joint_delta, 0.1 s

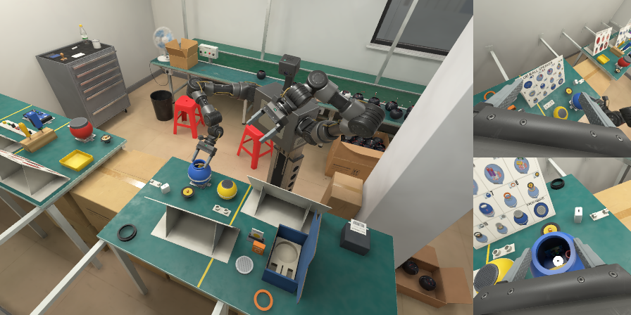R joints 102 24 -113 120 -51 -47 -24, 587 -88 165, 72 27 -64, 35 -94 -1, 81. L joints 158 45 -104 113 -73 15 -30, 504 256 581, 76 -21 -62, -26 -97 0, 110. Torso joints 827. Base. Camera 1039 796 1140, -46 -56 -68, -80 60 5

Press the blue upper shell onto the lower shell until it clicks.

R493501497497510494490490 L500500500501500499500500 B500500500
